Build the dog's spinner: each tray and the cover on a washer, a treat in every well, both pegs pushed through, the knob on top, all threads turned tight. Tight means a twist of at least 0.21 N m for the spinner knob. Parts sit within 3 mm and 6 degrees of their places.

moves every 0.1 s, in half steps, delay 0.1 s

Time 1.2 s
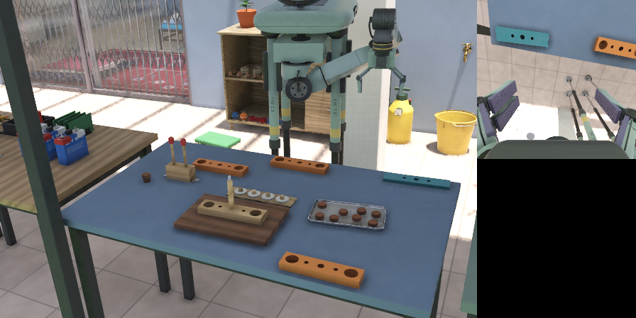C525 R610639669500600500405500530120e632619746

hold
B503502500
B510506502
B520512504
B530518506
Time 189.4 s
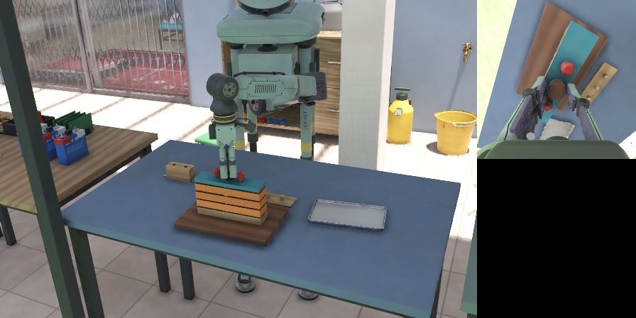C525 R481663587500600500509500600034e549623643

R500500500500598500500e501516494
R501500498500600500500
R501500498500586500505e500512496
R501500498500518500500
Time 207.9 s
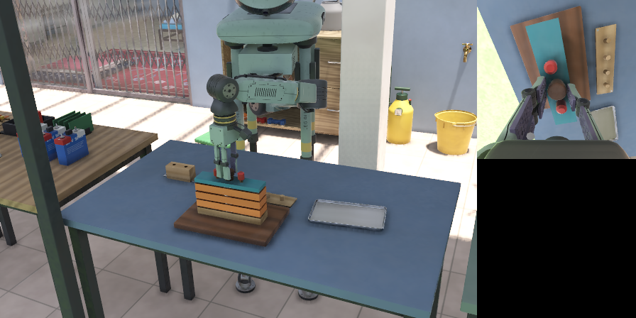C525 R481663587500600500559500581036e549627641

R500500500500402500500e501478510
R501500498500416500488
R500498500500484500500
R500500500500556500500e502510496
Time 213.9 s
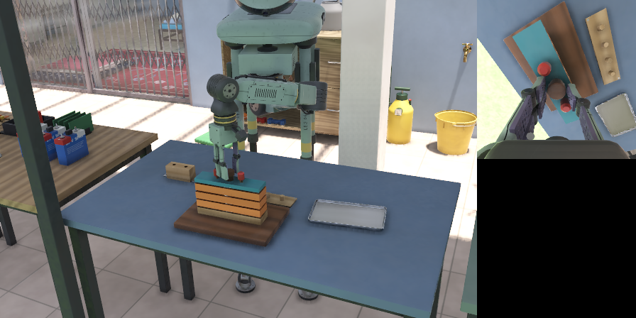C525 R481663587500600500578500563037e548629641

R500500500500466500500
R499500502500462500500
R499500502500440500500e503488506
R500500500500416500500
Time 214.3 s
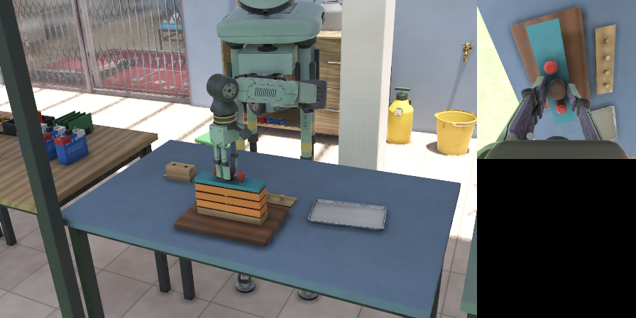C525 R481663587500600500559500581037e548628641

R500500500500404500500e502482508
R500500500500408500500
R502500501500442500500
hold
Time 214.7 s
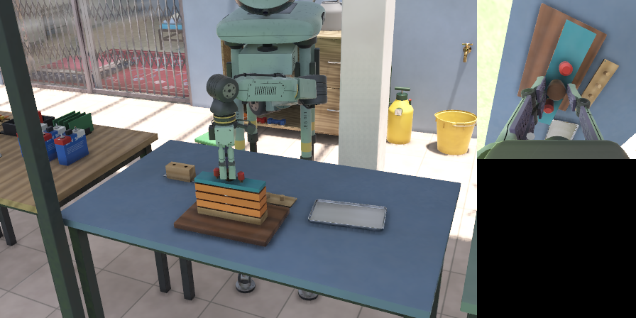C525 R481663587500600500499500600037e549624642

R501500498500496500500
hold
hold
R500500500500542500488e500502500
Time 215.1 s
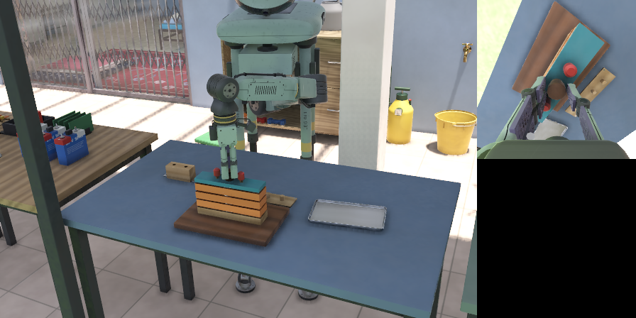C525 R481663587500600500488500599037e549624642

R500500500500582500500
R500500500500600500500e501518494
R500500500500600500500
R500500500500598500500e500514496
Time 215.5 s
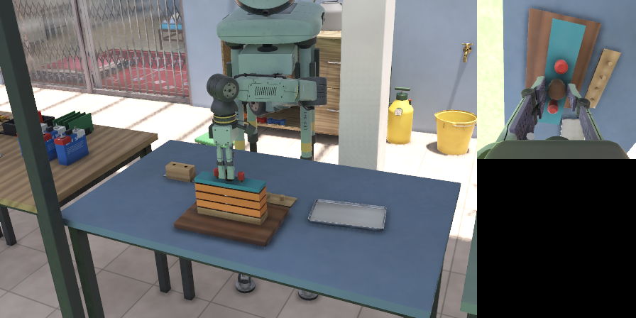C525 R481663587500600500535500594037e549626642

R499500502500586500510
R500500500500520500500
R498500499500444500505e500488504
R500500500500406500500
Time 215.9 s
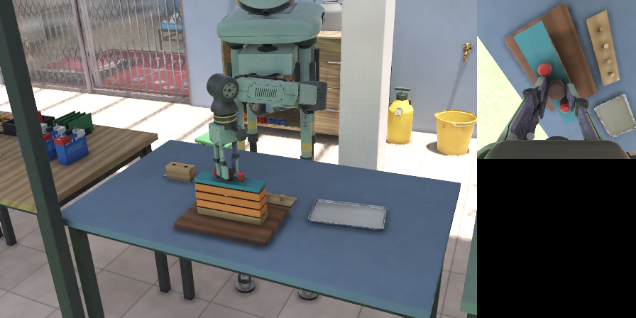C525 R481663587500600500576500566036e549629641

R502500501500400500500e502480508
R500500500500402500500
R500500500500414500488
R500500500500482500500e501496503
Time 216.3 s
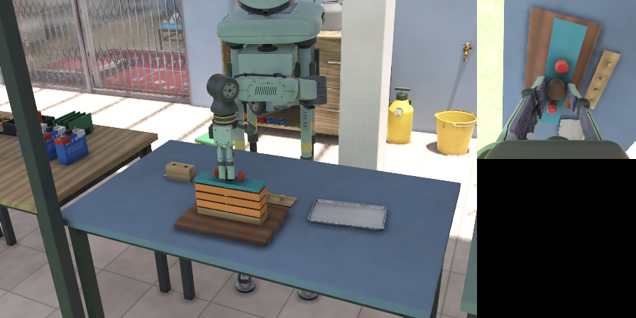C525 R481663587500600500514500599037e549625642

R500500500500554500500
R500500500500592500500e499516493
R500500500500600500500
R500500500500600500500e498514495
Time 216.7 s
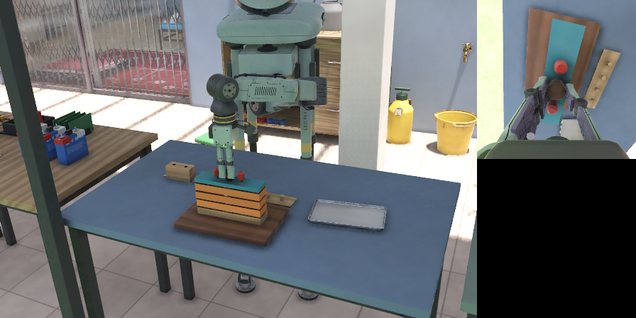C525 R481663587500600500534500594031e549626642

R501500498500586500510
R499500497500518500506
R498500499500446500500e501492503
R499500502500410500500
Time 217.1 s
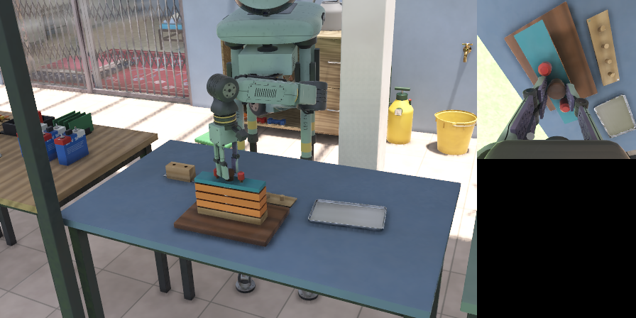C525 R481663587500600500575500567036e548629641

R502500501500402500500e502480508
R500500500500400500500
R500498500500414500488e501482507
R500500500500480500500
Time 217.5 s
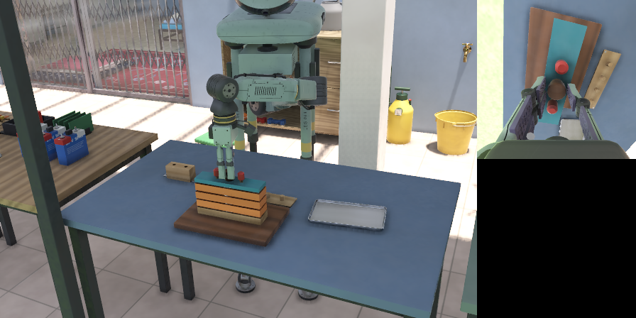C525 R481663587500600500515500599037e549625642

R500500500500556500500e503508499
R500500500500594500500
R500500500500600500500e501518494
R501500498500600500500
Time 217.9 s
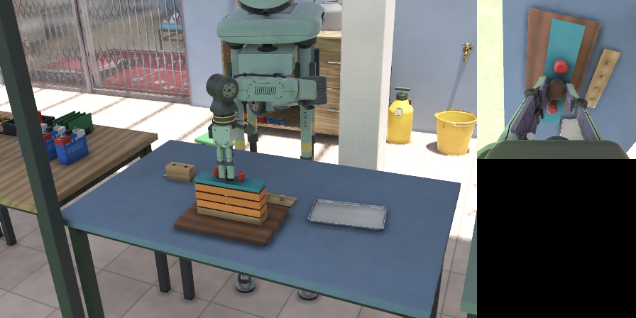C525 R481663587500600500535500594030e549626642

R501500498500586500510e500514496
R501500498500518500506
R498500499500444500500e500488504
R498500499500408500500
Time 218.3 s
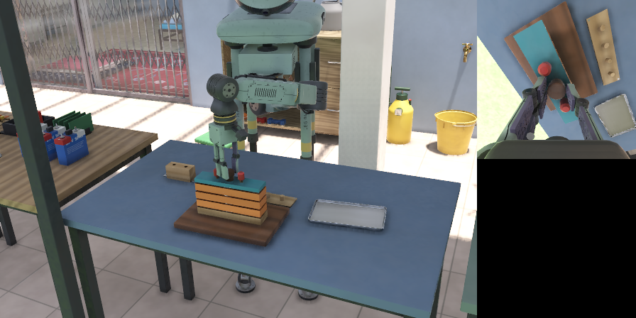C525 R481663587500600500575500566036e549629641

R500500500500400500500e502482508
R500500500499400502500
R502500501500412500488e502484508
R500500500502480501500
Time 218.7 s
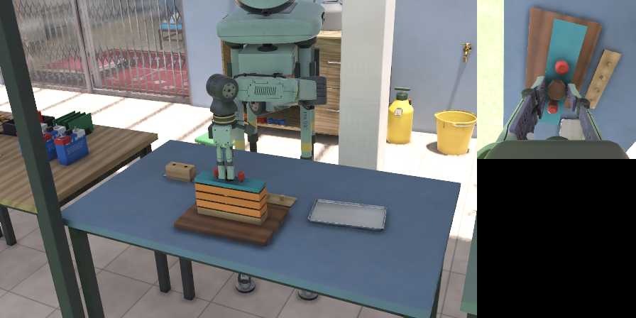C525 R481663587500600500516500599037e549625642

R500498500500556500500e499508497
R500500500500594500500
R500500500500602500500e501516494
R498500499499600502500
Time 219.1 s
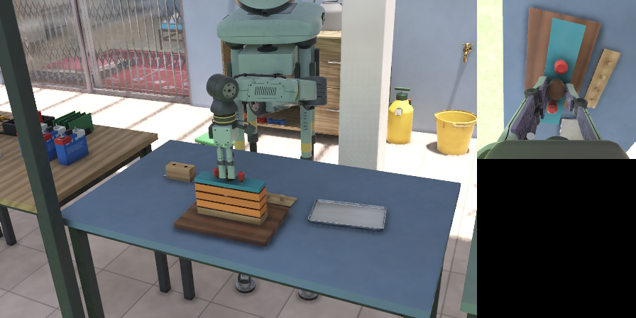C525 R481663587500600500534500594030e549626642

R498500499500584500510
R498500499500518500506e499498502
R500500500499446502500
R502498501499408502500
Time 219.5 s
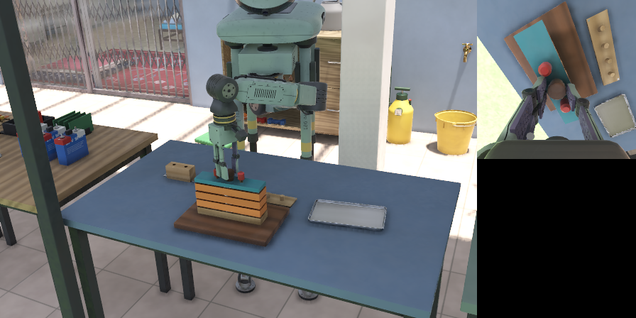C525 R481663587500600500575500566037e548628641

R500500500500400500500e500486504
R498500499500398500500e500476509
R500498500500412500488
R502500501500482500500
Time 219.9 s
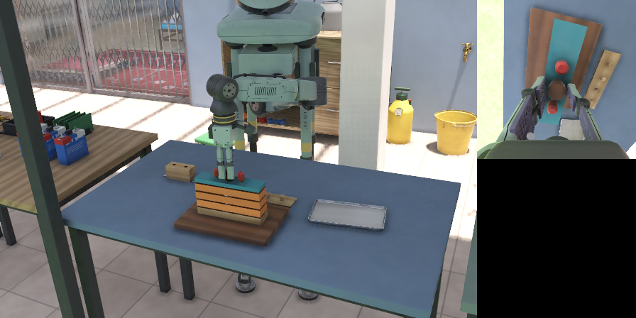C525 R480663587500600500515500599037e549625642

R500500500500556500500e500512496
R500502500500594500500
R500502500500602500500e499516493
R501502498500600500500
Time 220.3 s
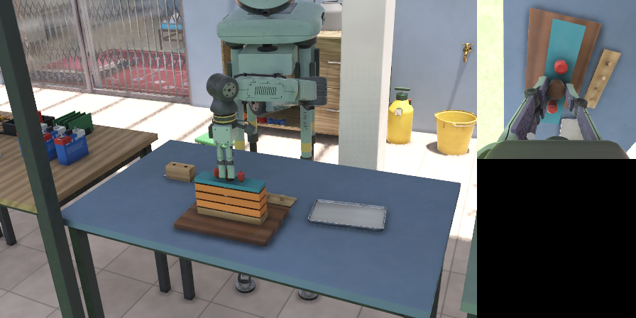C525 R481663587500600500534500594030e549626642

R501502498500586500510e498512495
R499502497500516500506
R498500499500444500500e500490504
R499498502500410500500
